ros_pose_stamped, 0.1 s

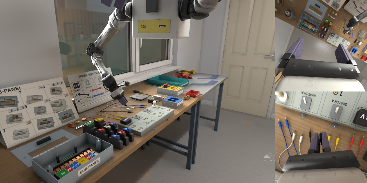R 141 -178 903, -24 53 -82, 91 41 0, 10. L 468 40 1447, 12 -43 -89, -96 -27 0, 94. Base. Camera 1057 553 1336, -79 -54 -29, -56 83 0
right_pose: {position: {x: 0.1412, y: -0.1784, z: 0.9025}, orientation: {x: -0.520, y: -0.799, z: -0.165, w: 0.255}}
right_gripper: {position: 0.0098}
left_pose: {position: {x: 0.4676, y: 0.0396, z: 1.4466}, orientation: {x: 0.774, y: -0.589, z: 0.183, w: 0.142}}
left_gripper: {position: 0.0940}
base: {forward: 0.0000, left: 0.0000, turn_left: 0.000}

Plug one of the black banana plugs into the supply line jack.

right_pose: {position: {x: 0.1562, y: -0.1661, z: 0.9210}, orientation: {x: -0.489, y: -0.838, z: -0.121, w: 0.208}}
right_gripper: {position: 0.0000}
left_pose: {position: {x: 0.4676, y: 0.0397, z: 1.4466}, orientation: {x: 0.774, y: -0.589, z: 0.183, w: 0.142}}
base: {forward: -0.0002, left: 0.0000, turn_left: 0.000}
